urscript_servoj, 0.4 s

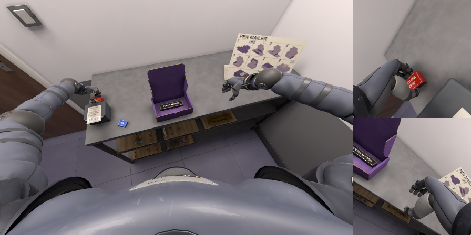R joints 69 72 -84 114 56 -49 37, 520 -299 973, 0 0 -100, 97 26 0, 44, tips 15 17 124, 21 76 126, 4 77 126, -13 77 122, -27 79 110. L joints 61 45 -78 38 82 -39 -13, 644 510 823, -15 15 -98, -99 5 16, 36, tips 16 -20 124, 21 -72 125, 3 -71 125, -13 -69 121, -27 -68 109. Torso joints 766. Base. Head -3 60. Camera 116 -3 1461, 49 -3 -87, -5 -100 0
servoj([1.2053, 1.2528, -1.4615, 1.9846, 0.9849, -0.8465, 0.6532]) # right
rq_move(138) # right
set_thumb([0.015, 0.017, 0.124]) # right
set_index([0.021, 0.076, 0.126]) # right
set_middle([0.004, 0.077, 0.126]) # right
set_ring([-0.013, 0.077, 0.122]) # right
set_little([-0.027, 0.079, 0.110]) # right
servoj([1.0582, 0.7829, -1.3613, 0.6688, 1.4386, -0.6860, -0.2240]) # left
rq_move(160) # left
set_thumb([0.016, -0.020, 0.124]) # left
set_index([0.021, -0.072, 0.125]) # left
set_middle([0.003, -0.071, 0.125]) # left
set_ring([-0.013, -0.069, 0.121]) # left
set_little([-0.027, -0.068, 0.109]) # left
set_torso([0.766])
set_base([0.000, 0.000, 0.0000])
set_head([-0.0517, 1.0527])

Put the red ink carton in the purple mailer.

servoj([1.2061, 1.2555, -1.4609, 1.9879, 0.9854, -0.8470, 0.6535]) # right
set_ring([-0.013, 0.076, 0.122]) # right
servoj([1.1620, 0.9028, -1.4419, 0.8802, 1.4097, -0.7604, -0.1107]) # left
rq_move(198) # left
set_thumb([0.015, -0.031, 0.122]) # left
set_index([0.020, -0.065, 0.124]) # left
set_middle([0.004, -0.067, 0.124]) # left
set_ring([-0.012, -0.067, 0.121]) # left
set_base([0.000, 0.000, 0.0002])
set_head([-0.0528, 1.0520])
